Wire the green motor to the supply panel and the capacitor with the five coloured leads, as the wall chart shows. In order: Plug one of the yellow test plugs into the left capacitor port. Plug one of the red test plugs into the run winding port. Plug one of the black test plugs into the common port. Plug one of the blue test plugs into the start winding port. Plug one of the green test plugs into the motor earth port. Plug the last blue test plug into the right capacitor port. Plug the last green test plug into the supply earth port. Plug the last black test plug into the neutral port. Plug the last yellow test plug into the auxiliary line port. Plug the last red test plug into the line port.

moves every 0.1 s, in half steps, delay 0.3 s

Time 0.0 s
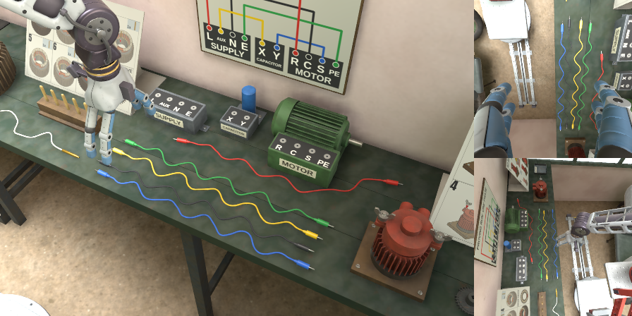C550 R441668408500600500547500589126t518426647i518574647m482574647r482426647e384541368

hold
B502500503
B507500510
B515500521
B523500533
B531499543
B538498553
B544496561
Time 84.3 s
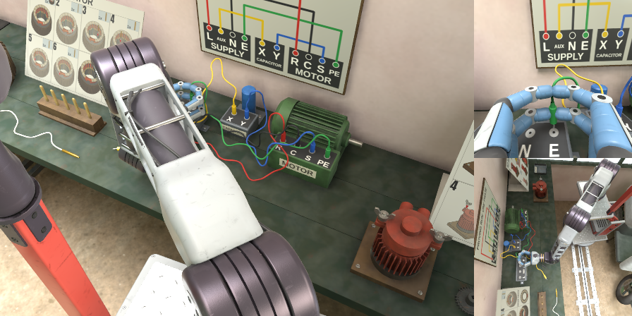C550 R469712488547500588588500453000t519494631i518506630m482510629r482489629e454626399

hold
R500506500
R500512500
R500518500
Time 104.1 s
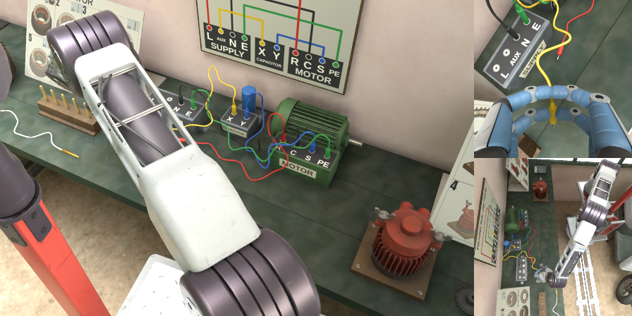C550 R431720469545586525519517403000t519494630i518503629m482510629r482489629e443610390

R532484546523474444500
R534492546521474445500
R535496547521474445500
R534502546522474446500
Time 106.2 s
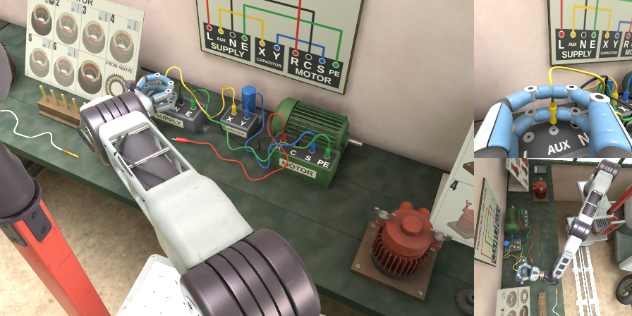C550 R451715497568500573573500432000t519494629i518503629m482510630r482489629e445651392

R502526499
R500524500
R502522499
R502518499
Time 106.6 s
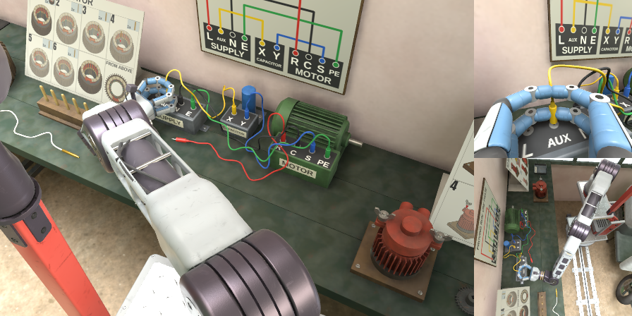C550 R451717497568500573573500432000t519494630i518503629m482510629r482490629e446655391

hold
hold
hold
hold
hold
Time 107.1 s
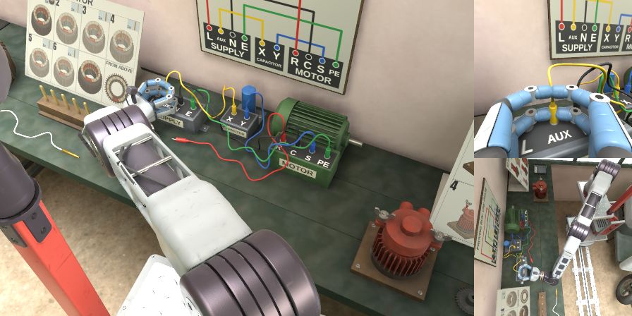C550 R451719497568500573573500432000t519494630i518503629m482510629r482490629e446657391

R502508499t499513490i500479483m500478485r500521485
R502502499t500503496i500494493m500490493r500509493
Rt500490501i500511500m500505500r500495500
R499502498t500486501i500518501m500511501r500489501
R487500484t500485502i500519502m500513502r500488502
R476496470501500502500t500491501i500512501
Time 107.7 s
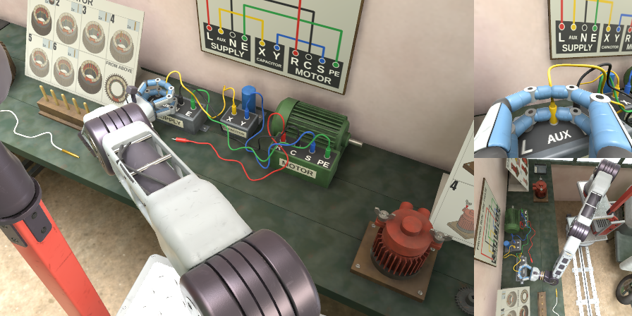C550 R451719497568500573573500432000t519491629i518506629m482511629r482488629e446655391

R473492464504508509500t500498500i500504500m500504500r500497500
R481492467508516516500m500500499
R487496469513524525500i500499500m500499500r500501500
R488494468515530530500
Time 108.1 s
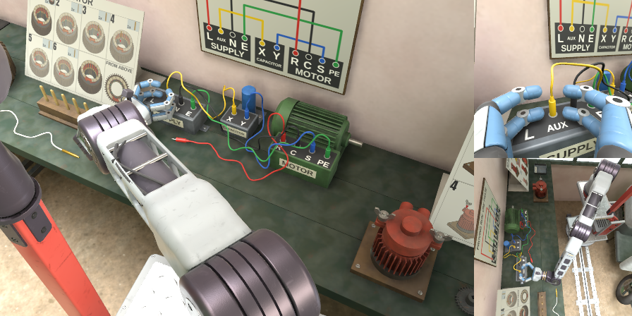C550 R448718492569501572572502431029t519477631i518522630m482523631r482477631e442653389

R492494466516536537500
R497494463518540540500
R500494464519542542500
R503496465519542542500
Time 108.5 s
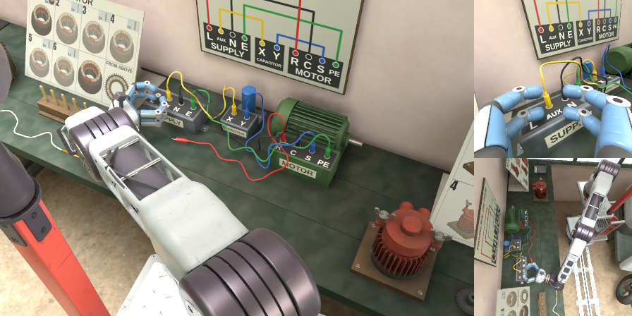C550 R446717485581510558555523420027t519478631i518522630m482522631r482478631e440656387

R508494467520542544500
R512496470520542544500
R515496472519542542500
R518502473519542542500
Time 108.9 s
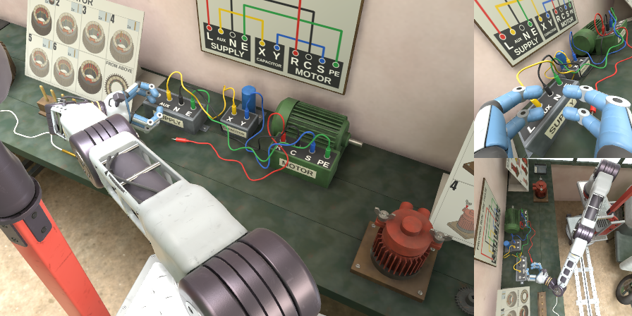C550 R446717477589529536520546414027t519479631i518522630m482522631r482478631e440656387

R519502475520542544500
R520502477520542544500
R521502480520542544500
R520504481519542542500
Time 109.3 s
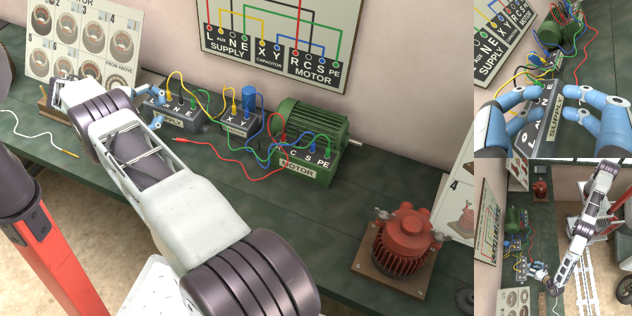C550 R449718471584551516480559421027t519479631i518522630m482522631r482478631e442641391

R521506485518542545500
R522510487518542545500
R521510489520542544500
R520514490520540544500
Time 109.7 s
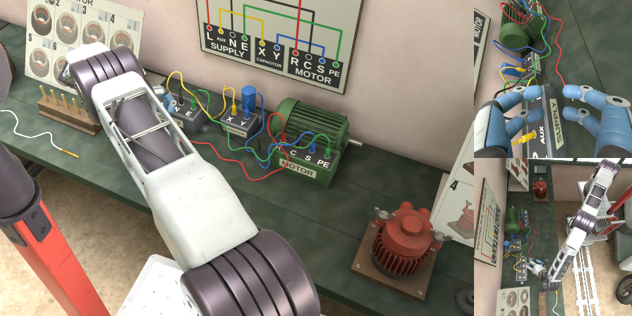C550 R453719467568573503442557442027t519479631i518522630m482522631r482478631e448623396

R520514495520540544500
R519514497518542545500
R515518499518542545500
R514520502519540542500
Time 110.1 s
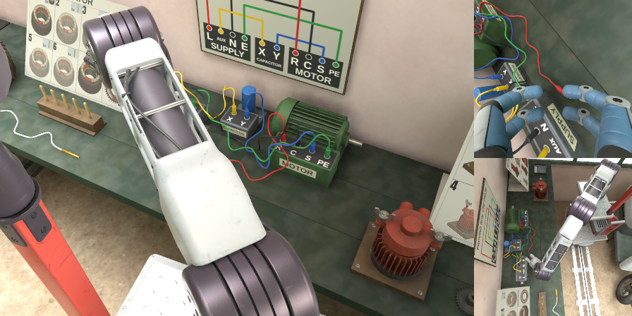C550 R456723465544590499414541470027t519479631i518522630m482522631r482478631e458607398

R513520503517536538500
R509518504515532535500
R507520505514526529500
R506520508511520521500
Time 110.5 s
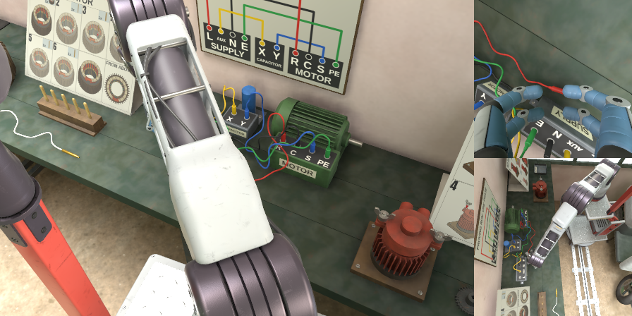C550 R458727465516599503401516500027t519479631i518522630m482522631r482478631e469598400

R503514505
R502506504502504504500
R500502500501500502500
hold
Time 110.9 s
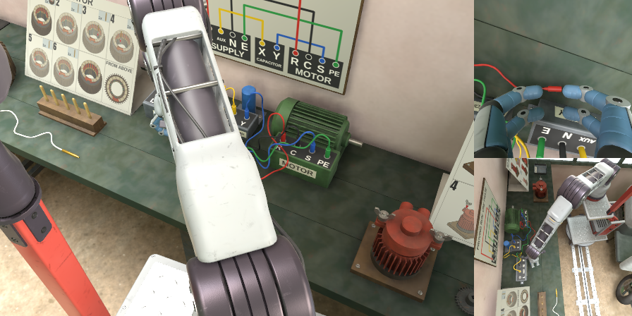C550 R459730467502600509401501516027t519479631i518522630m482522631r482478631e474597401

R500500500
hold
hold
hold
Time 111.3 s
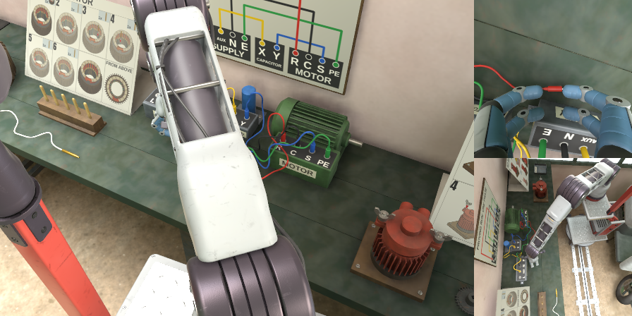C550 R459730467501600509401500516027t519479631i518522630m482522631r482478631e474597401

R497524504500504500500t500503500i500497500m500496500r500503500
R495548507497508499500t500506500i500495500m500495500r500505500
R495560507497508499500t500506500m500495500r500505500
R497550504500504500500t500503500i500495500m500495500r500505500
R500530500t500502500i500495500m500495500r500505500
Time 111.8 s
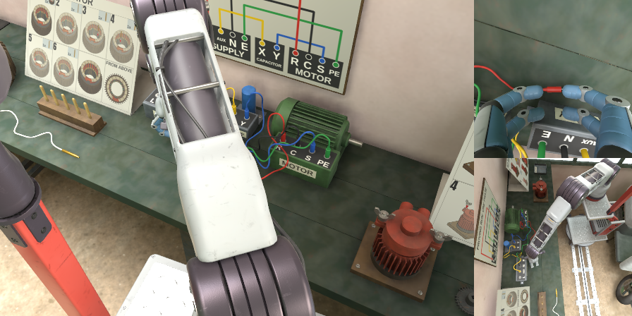C550 R458735467502600508402500518022t519481631i518519630m482519631r482481631e473601402

R499512498t500502500i500495500m500495500r500505500
R494500487t500503500m500497500r500503500
R488500477t500501499i500497499m500497499r500503499
R485498470t500505497i500490495m500490495r500510495
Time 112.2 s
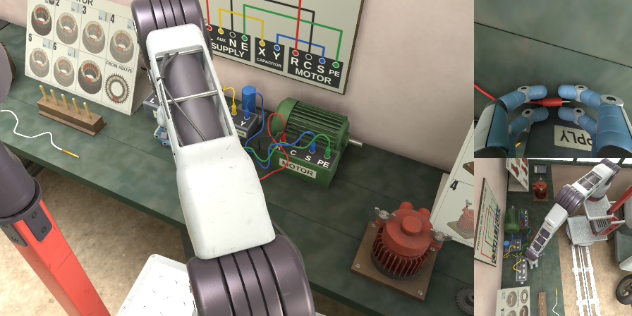C550 R458742468502600508402500520012t519485631i518514630m482514631r482486631e473607404

R484500468t500501500i500500501m500499500r500501500
R482500469t500503499i500496498m500496498r500504498
R484500472t500499502i500505503m500505503r500495503
R491500482
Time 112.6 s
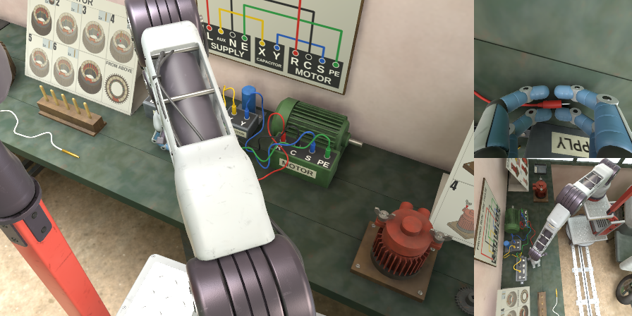C550 R455742462502600508402500520002t519489629i518507628m482507628r482493628e470604402

R496500493i500504502m500504502r500496502
Rr500497501
Rr500499500
hold
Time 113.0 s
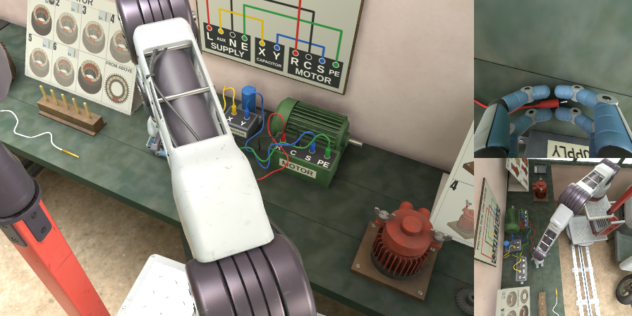C550 R453742459502600509402500520007t519488631i518511631m482511631r482489631e468602401

hold
R502484499500496500500t500497500i500503500m500503500r500497500
R502470499500492500500t500493500i500507500m500506500r500494500
R504470498500480500500t500491500i500509500m500509500r500491500
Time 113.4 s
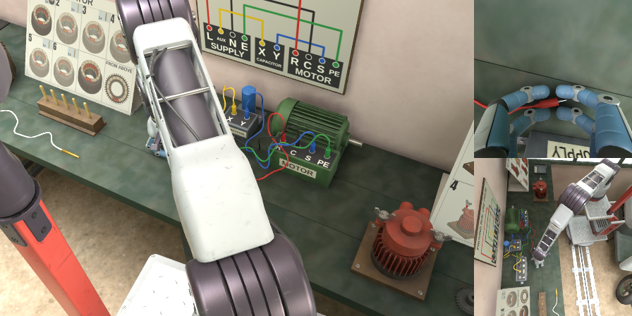C550 R453742459502600508402500520008t519488631i518512631m482512631r482488631e468602401

R504482500499468498500
R508488498496456497500
R509486500496448497500
R511488499497442499500
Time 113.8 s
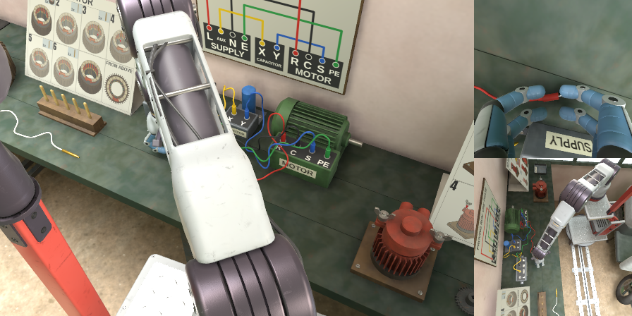C550 R454737458501600508400501507024t519480631i518520631m482520631r482480631e469598400

R509488500497440499500
R509490500496438497500
R508490503496438497500
R508490503497438499500
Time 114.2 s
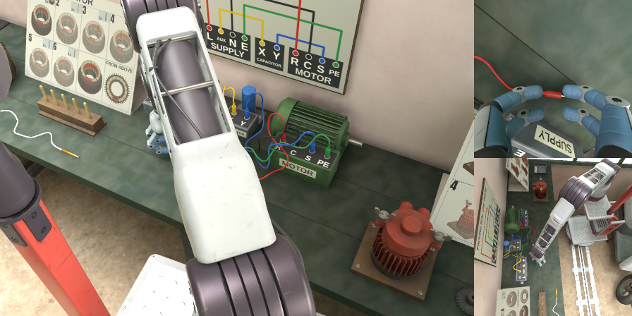C550 R456734458499600507405502468027t519479631i518521631m482521631r482479631e472596400

R509490504497438499500
R508492503498438496500
R506494504498438496500
R506496504496438497500
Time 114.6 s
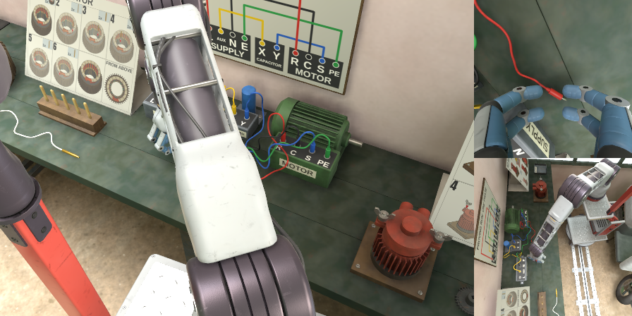C550 R457732458498600504428502431027t519479631i518521631m482521631r482479631e473595400

R506498504497438499500
R504500504497442499500
R502498504497448499500
R502500504499454498500
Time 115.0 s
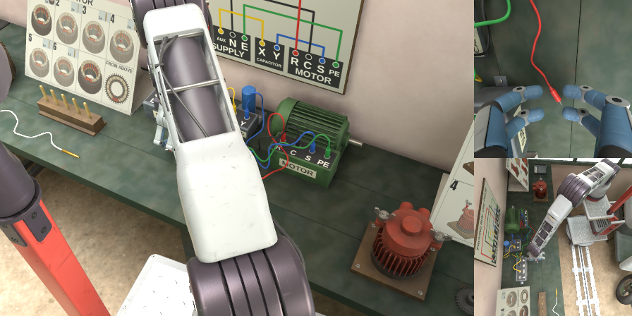C550 R459732459499600502464501407027t519479631i518521631m482521631r482479631e474595400

R501500502499462498500
R500502500499478498500
hold
hold
